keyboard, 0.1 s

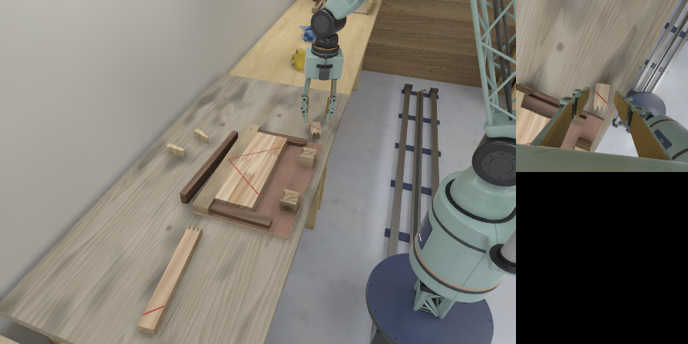R 219 712 1134, 0 100 0, 100 0 -5, 65. Base. Camera 786, 0 66 75, 100 0 0

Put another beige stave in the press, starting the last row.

> f7
